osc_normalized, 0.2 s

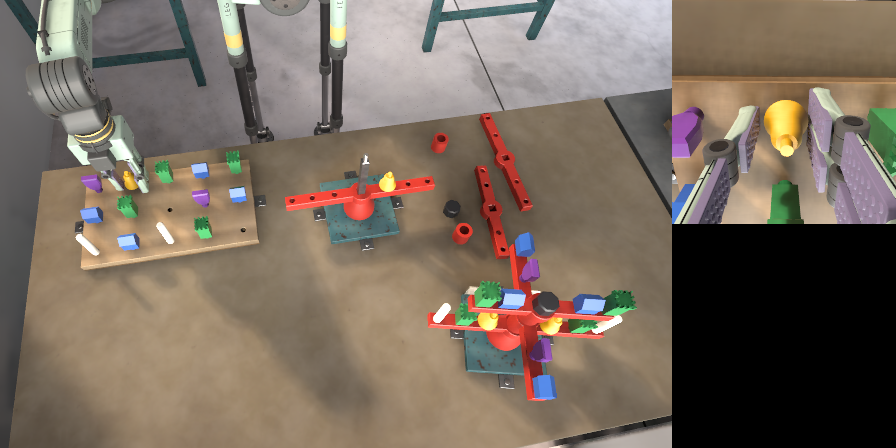R 616 -326 38, 0 0 -100, -6 100 0, 33. Camera 1126 -23 776, -45 8 -89, 13 99 2

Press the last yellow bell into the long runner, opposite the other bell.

[0.000, 0.000, 0.000, 0.000, 0.000, 0.000, 0.99]
